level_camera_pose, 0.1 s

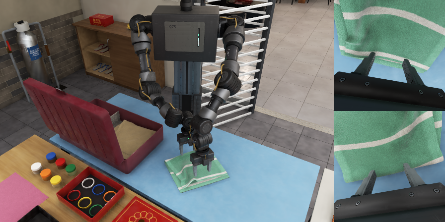R 87 1052 1083, 3 100 -8, -93 0 -37, 68. L 148 1050 931, 3 100 -7, 93 0 37, 68. Base. Camera 1104, -2 58 81, 100 3 0
R522763521503600492407500463068 L537762483503600493593500537068 B500500500

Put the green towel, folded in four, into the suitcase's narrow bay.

R522767521503600493407500463068 L537767483503600493593500537068
